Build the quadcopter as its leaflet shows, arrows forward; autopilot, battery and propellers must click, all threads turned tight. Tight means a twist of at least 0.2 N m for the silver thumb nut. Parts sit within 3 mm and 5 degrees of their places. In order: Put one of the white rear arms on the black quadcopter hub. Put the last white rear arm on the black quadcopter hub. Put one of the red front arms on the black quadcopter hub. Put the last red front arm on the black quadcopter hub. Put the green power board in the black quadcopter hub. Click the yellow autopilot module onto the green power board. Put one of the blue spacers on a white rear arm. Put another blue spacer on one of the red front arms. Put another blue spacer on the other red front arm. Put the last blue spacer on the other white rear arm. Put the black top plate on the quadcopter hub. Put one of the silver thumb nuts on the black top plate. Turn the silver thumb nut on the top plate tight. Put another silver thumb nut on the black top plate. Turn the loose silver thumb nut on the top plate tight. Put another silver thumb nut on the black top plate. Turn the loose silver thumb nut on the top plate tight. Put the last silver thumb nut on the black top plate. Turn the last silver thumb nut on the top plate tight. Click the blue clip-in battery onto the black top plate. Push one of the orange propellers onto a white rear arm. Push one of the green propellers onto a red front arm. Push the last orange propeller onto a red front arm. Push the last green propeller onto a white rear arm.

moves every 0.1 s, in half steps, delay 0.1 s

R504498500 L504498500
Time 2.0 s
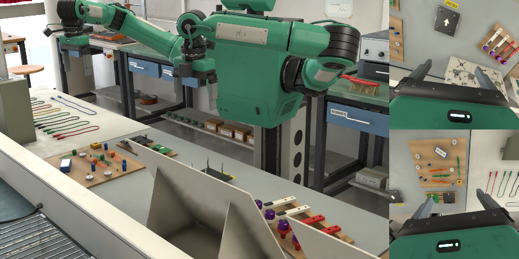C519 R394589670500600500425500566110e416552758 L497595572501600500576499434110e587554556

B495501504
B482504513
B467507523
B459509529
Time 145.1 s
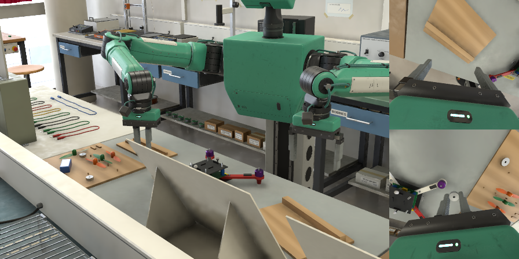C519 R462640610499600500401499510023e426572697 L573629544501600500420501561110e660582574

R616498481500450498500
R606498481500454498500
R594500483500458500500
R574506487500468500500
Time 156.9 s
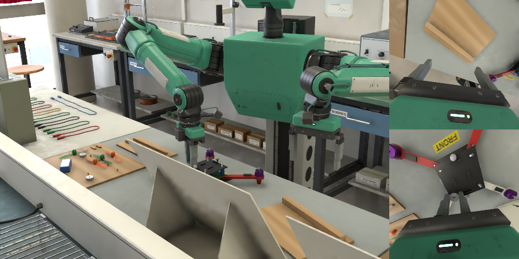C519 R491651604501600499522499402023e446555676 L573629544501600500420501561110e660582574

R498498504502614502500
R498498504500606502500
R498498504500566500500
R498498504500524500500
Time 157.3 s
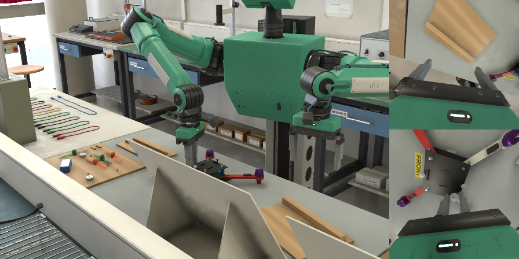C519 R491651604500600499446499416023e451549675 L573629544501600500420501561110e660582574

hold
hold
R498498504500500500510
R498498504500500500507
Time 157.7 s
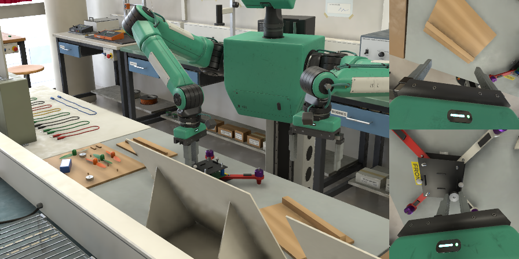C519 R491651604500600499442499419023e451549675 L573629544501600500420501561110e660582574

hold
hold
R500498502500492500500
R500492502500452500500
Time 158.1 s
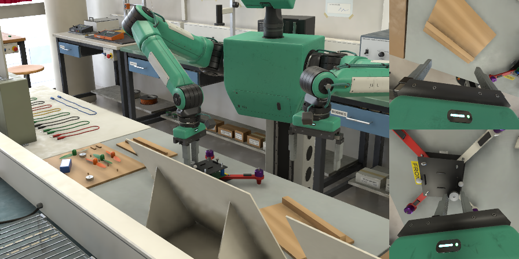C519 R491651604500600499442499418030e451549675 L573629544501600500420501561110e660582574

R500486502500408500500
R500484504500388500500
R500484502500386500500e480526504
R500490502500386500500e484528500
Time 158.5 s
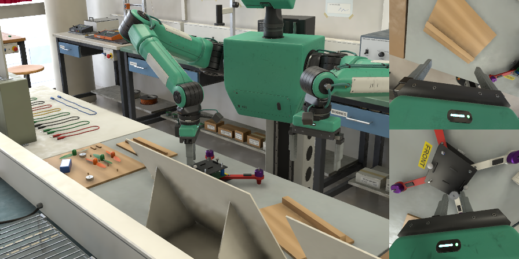C519 R490648604500600500506500400030e446554677 L573629544501600500420501561110e660582574

R500496502500384500500e482532500
R500500504500384500500
R500498502498386500500
R500498502498386500500
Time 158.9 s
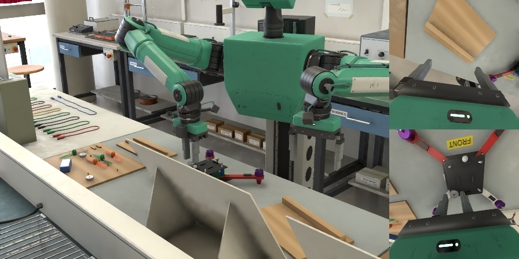C519 R491647604500600500580500441030e442561677 L573629544501600500420501561110e660582574

R500498504500386500500e490524500
R500500504500386500500
R500500502500386500500
R500498502500384500500
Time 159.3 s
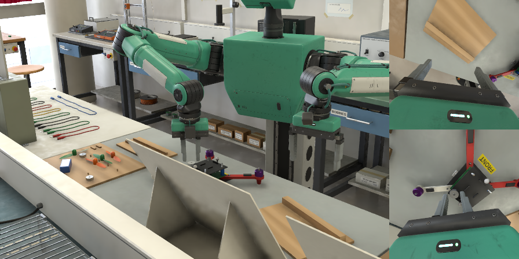C519 R490648604500600500597500523030e440566678 L573629544501600500420501561110e660582574

R498498502500384500500e494522498
R500498504500386500500
R500498504500386500500
R500498502500386500500e494522498
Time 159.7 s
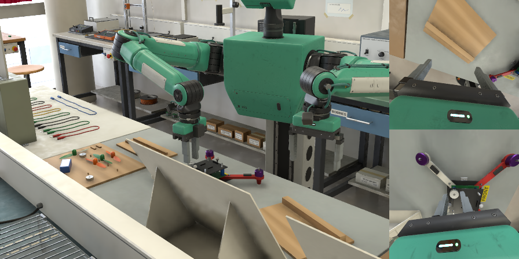C519 R490647604500600500545501589030e438571678 L573629544501600500420501561110e660582574

R500500502500386500500
R500498502500386500500e496518498
R500500504500384500500
R500498502500384500500
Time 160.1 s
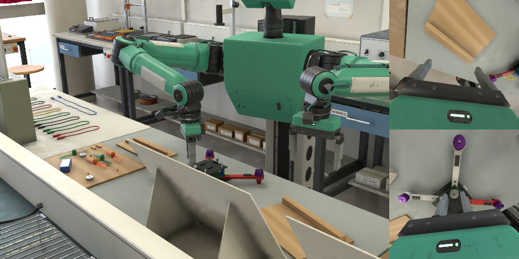C519 R490647604500600500461500592030e437575678 L573629544501600500420501561110e660582574

R500500502500386500500e498514498
R498504502500386500500
R500508504500386500500
R500512504500386500500
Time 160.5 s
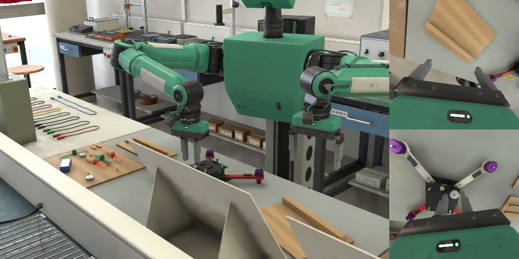C519 R490648604500600500404500529030e436579678 L573629544501600500420501561110e660582574

R498514502500392500500e500516496
R500508502500434500500e502508496
R502500504500478500500
R500498504
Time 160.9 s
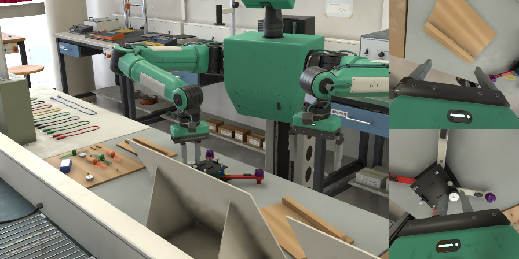C519 R490651604500600500405500468030e436581678 L573629544501600500420501561110e660582574

hold
R498498502500508500488
R500498502500548500500
R500498502498592500500
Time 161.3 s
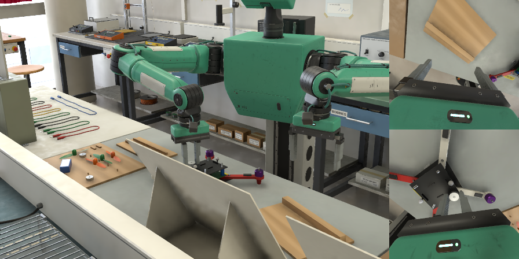C519 R490651604500600500403500475024e436580678 L573629544501600500420501561110e660582574

R500498502498610500500e504488498
R500498502500614500492
R500498502500616500500
R500498504500614500500
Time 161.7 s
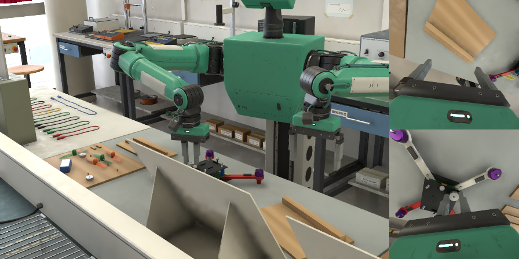C519 R490651604500600500423500563024e436578678 L573629544501600500420501561110e660582574

R500498504500614500500e506486496
R500498504500614500500
R500498504500614500500
R500498502500616500500e506488496
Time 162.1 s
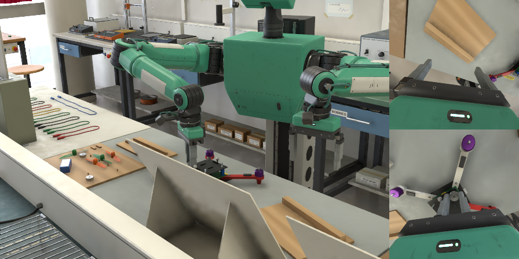C519 R490651604500600500498500600024e437575678 L573629544501600500420501561110e660582574

R500498502500616500500
R500498502500614500500e508484496
R500498502500614500500
R500498502500614500500
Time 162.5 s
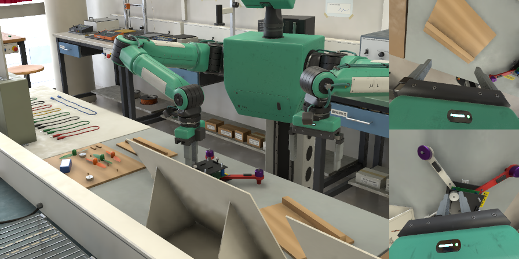C519 R490651604500600500567500574024e439571677 L573629544501600500420501561110e660582574

R500498502500616500500e508480498
R500498504500616500500
R500498504500614500500
R500498504500614500500
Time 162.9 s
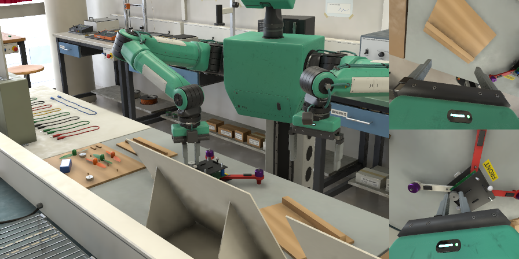C519 R490651604500600500600500496024e440567677 L573629544501600500420501561110e660582574

R500498502500614500500e512478496
R500498502498614500500
R500498502498616500500
R498498502500616500500
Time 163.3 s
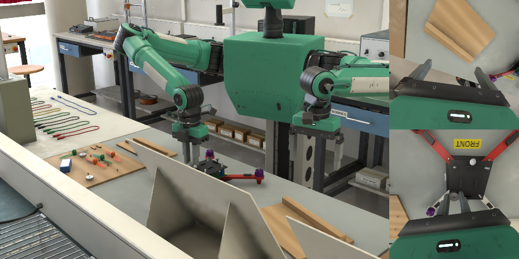C519 R491651604500600499562499421024e443562676 L573629544501600500420501561110e660582574

R498498502502614500500e520472492
R498498502500614500500
R498500504500616500500
R498498504502608500500
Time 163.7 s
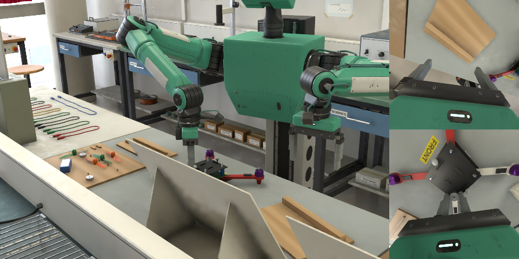C519 R491651604500600499480499402024e446555676 L573629544501600500420501561110e660582574

R500498504502566500500
R500498504500524500500
R500498504500504500500
hold
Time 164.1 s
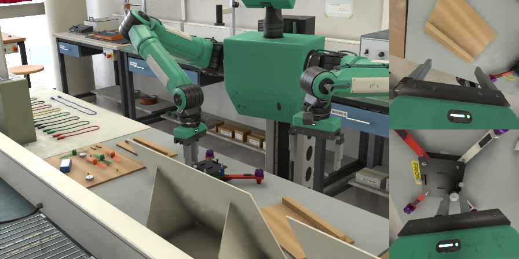C519 R491651604500600499442499419024e448553675 L573629544501600500420501561110e660582574

R500498504500498500510
R500498504500500500506
hold
hold
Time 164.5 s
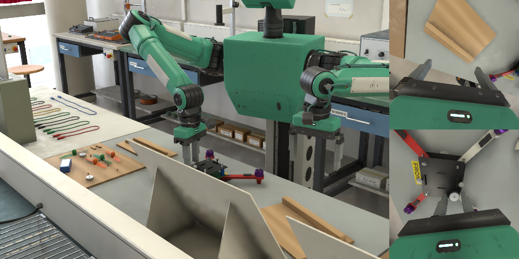C519 R491651604500600499442499419030e448553675 L573629544501600500420501561110e660582574

R498498502500490500500
R498492502500450500500
R500486502500408500500
R500484502500390500500
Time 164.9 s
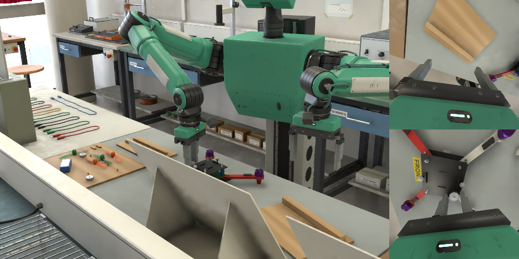C519 R491649604500600499475499403030e446555676 L573629544501600500420501561110e660582574

R500486502500386500500e484524504
R500490502500384500500e486524502
R500496504500384500500e486528500
R500498502500386500500
